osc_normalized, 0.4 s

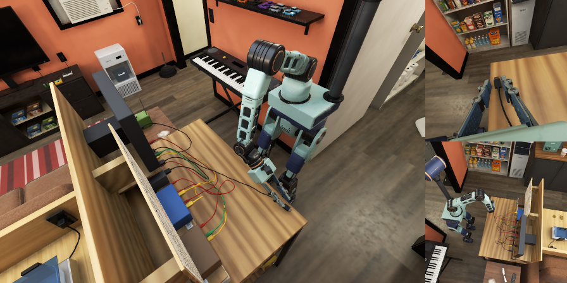R 404 290 50, -10 75 -65, 99 14 0, 29. Base. Camera 800 487 889, -32 -58 -74, -80 59 -11

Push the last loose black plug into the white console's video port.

[-0.002, 0.039, -0.129, 0.001, 0.001, 0.015, 0.58, 0.000, 0.000, 0.000]
